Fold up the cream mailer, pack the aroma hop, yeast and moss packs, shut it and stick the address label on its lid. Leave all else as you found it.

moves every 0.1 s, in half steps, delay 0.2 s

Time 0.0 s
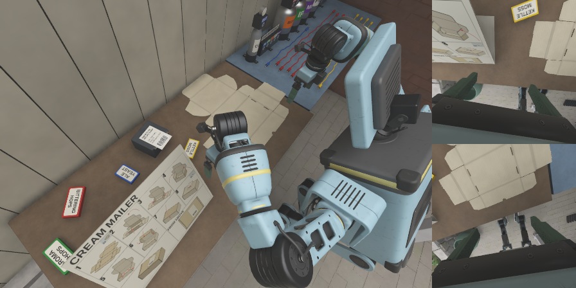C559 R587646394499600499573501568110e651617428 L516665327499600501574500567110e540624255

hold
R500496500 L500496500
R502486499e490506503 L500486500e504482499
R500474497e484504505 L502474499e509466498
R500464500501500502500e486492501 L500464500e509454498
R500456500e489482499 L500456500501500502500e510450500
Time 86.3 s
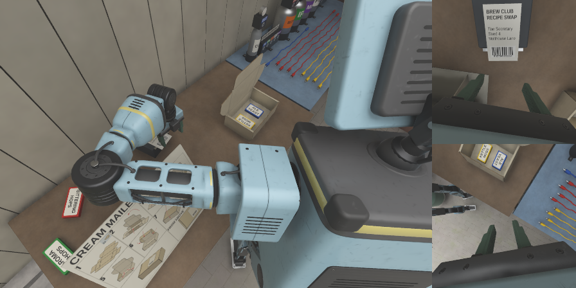C559 R636637425481598502494496600036e687604361 L466685364507600495566500575082e445618295

L392512452494502495500
L399514433494502495500
L408510422496502496500
L415508412
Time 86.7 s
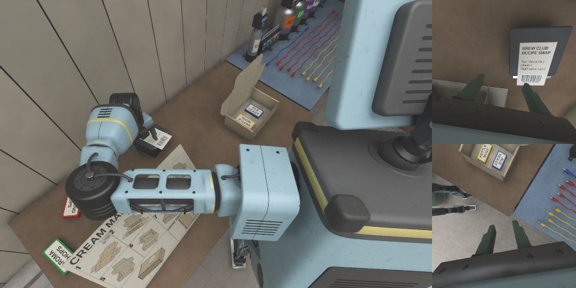C559 R636638425481598502494497600036e686603361 L442689355511599490566500575082e445617287

L419506409e510490445
L421506407e509494453
L423506407e508496461
L421506407e507494469
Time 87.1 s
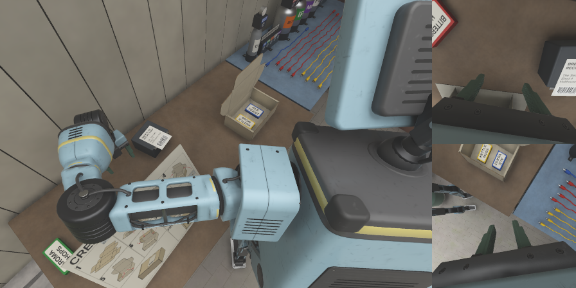C559 R636638425481598502494496600036e686603361 L423691335513598489567500574082e447614276

L421508407e507500475
L421508407
L425506410
L439504427
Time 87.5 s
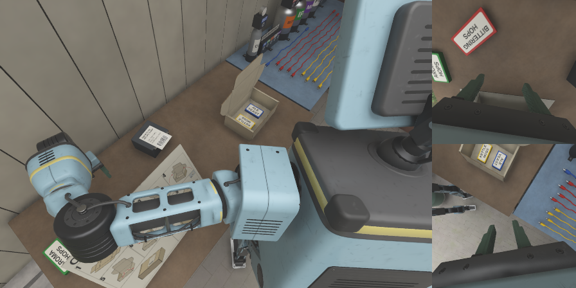C559 R636637425481598502494496600036e686603361 L406692315513599489567500574082e448613269

L457504449
L476502475
L493500493
hold
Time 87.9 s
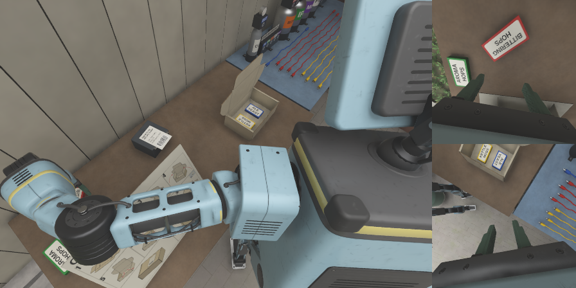C559 R636637425481598502494496600036e686603361 L394694301513599489567500574082e449615268

hold
B500500501
B495504511
B488511528
B482517542
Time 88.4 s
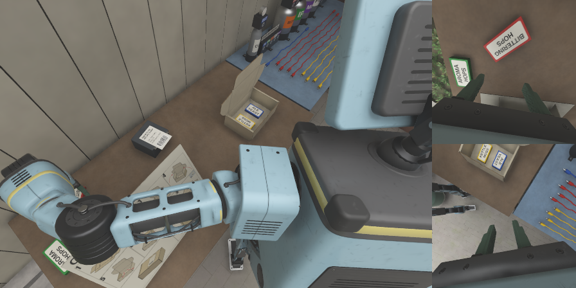C559 R636637425481598502494496600036e686603361 L393694300513599489567500574082e448615268

B481517543
B486513532
B494506513
hold
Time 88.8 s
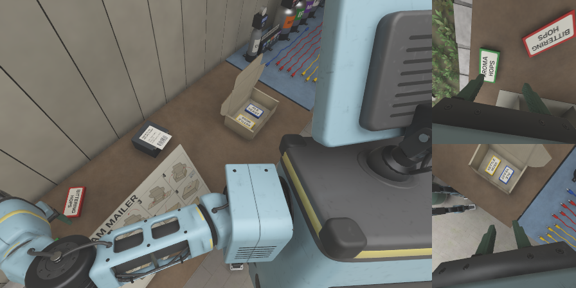C559 R613637422481598500483496599036e671603364 L385694272514599490559500581082e444615246

hold
hold
hold
hold
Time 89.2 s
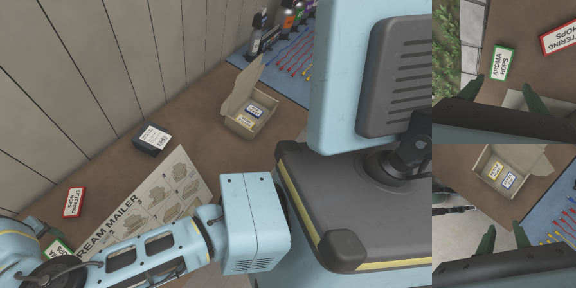C559 R609638422480598500481497598036e667603365 L385693267514599490557500582082e443615242

hold
hold
hold
hold
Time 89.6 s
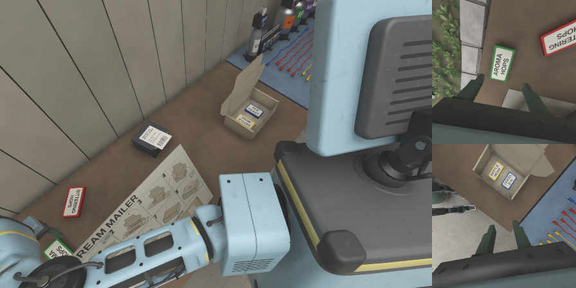C559 R609637422480598500481496598036e667603365 L384694267514599490557500582082e443615242

hold
Le499488506
Le497474514
Le496472517
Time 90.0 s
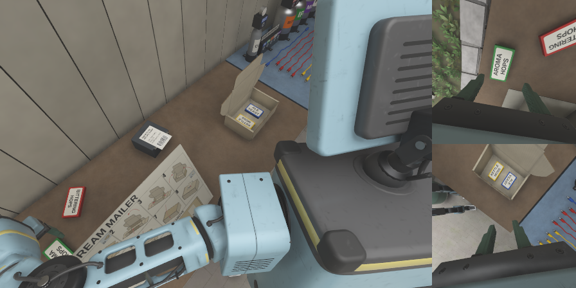C559 R609637422480598500481496598036e667603365 L384694267514599490557500582082e443615242

Le496474517
Le496476517
Le496478517
Le498480518
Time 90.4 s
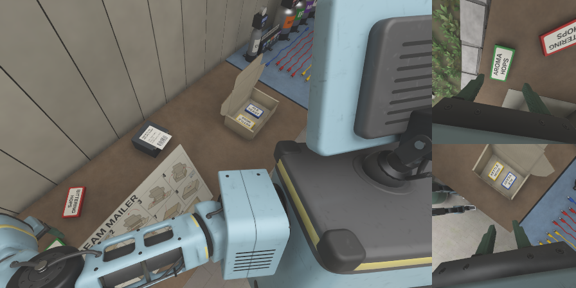C559 R609637422481598500481496598036e667604365 L385694267514599490557500582082e442609245

L498498500e497480520
L500498502e497480520
Le497480520
Le497482522
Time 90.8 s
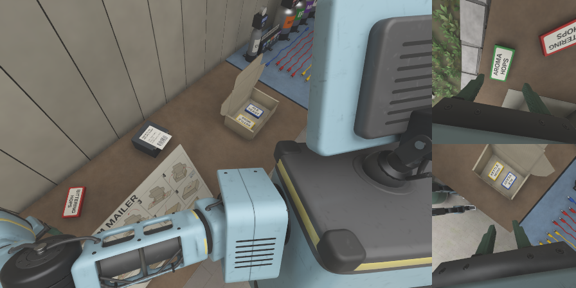C559 R609638422481598500481497598036e667604365 L385694267514599490557500582082e442605249

Le497486522
Le499486522
Le498486524
Le498486524
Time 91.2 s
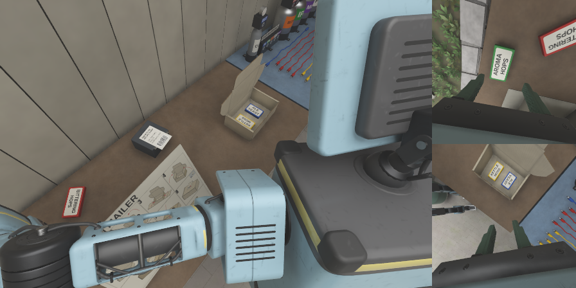C559 R609637422481598500481496598036e667603365 L385694267514599490557500582082e441601254

Le499488522
Le499488522
hold
L498500500
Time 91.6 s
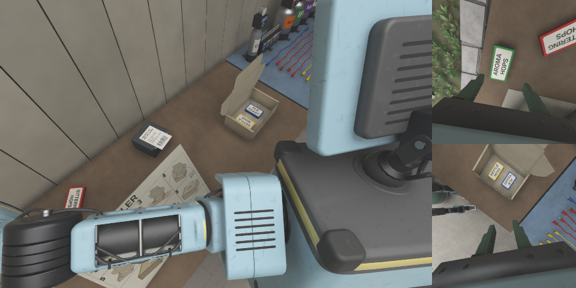C559 R609637422480598500481496598036e667603365 L385693267514599490556500583082e441598259

hold
hold
L500504500
L499526494
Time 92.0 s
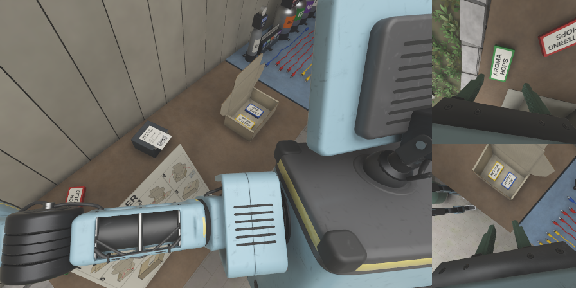C559 R609637422481598500481497598036e667603365 L384694267514598490556500583082e440597261

L498550489
L497562487499502498500
L497562487
L498562491
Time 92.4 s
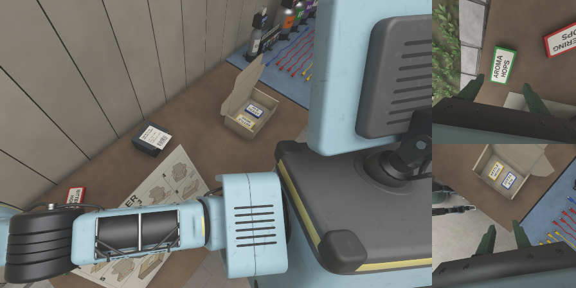C559 R609637422480598500481496598036e667603365 L384699266514598490556500583082e439601261

L499560496
L500546500
L500526500
L498510500
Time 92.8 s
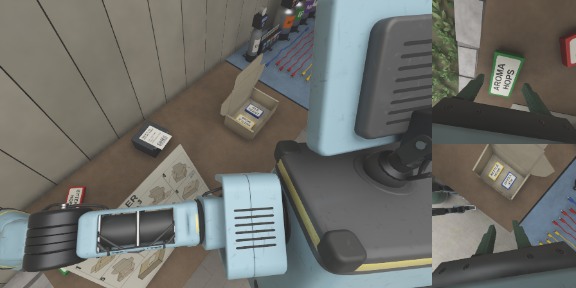C559 R609637422480598500481496598036e667603365 L384713264516598489557500582082e437613265

hold
L500500500
L500500500500500500472
L500500500
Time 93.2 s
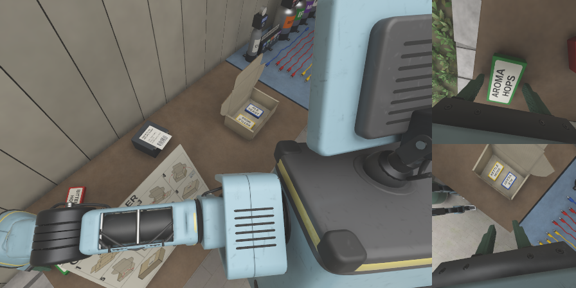C559 R609637422480598500481496598036e667603365 L384716264515598489557500582082e437616266

hold
hold
hold
hold
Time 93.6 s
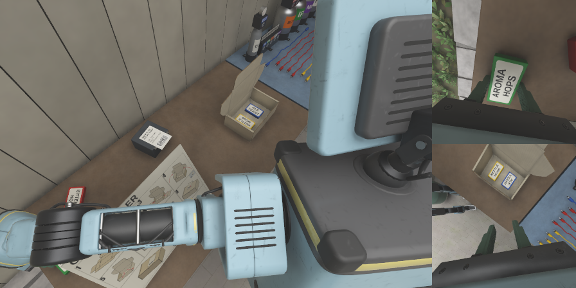C559 R609637422480598500481496598036e667603365 L384716264515598489557500582057e437616266

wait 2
L504464509
L507428520
L507410522
L509414523
L506432518
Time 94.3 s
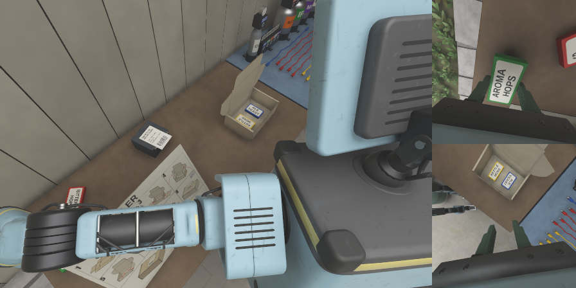C559 R609637422481598500481496598036e667603365 L384709266515598489557500582057e438609263

L503454513
L502476507
L501490502
hold
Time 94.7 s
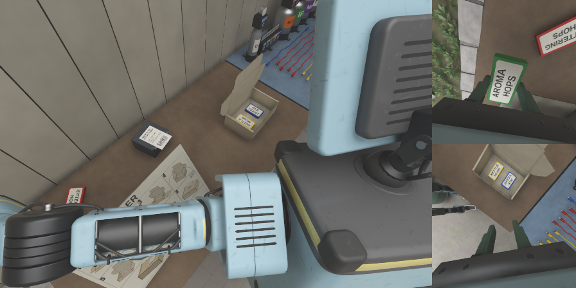C559 R609637422480598500481496598036e667603365 L386694270515598489557500582057e440598260

hold
hold
Le500506490
Le501512480
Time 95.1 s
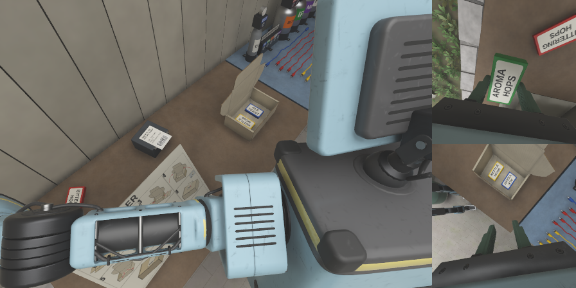C559 R609637422480598500481496598036e667603365 L386693270515598489557500582057e440597260

Le501514478
L500500498e501514478
Le501514478
Le501516480
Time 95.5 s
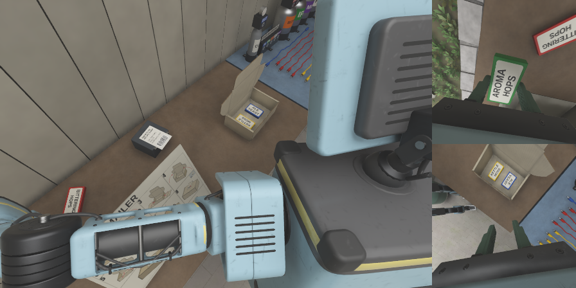C559 R609637422480598500481496598036e667603365 L386693270515598490557500582057e441599257

Le501518480
Le503516480
Le503518478
Le502520482
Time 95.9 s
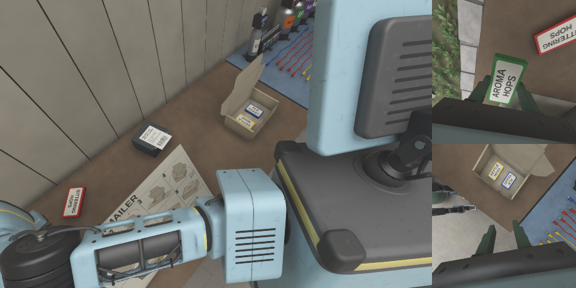C559 R609637422480598500481496598036e667604365 L386693270515598490557500582057e441602252

Le502520482
L500500500e502522482
L500500498e502522484
Le504524483
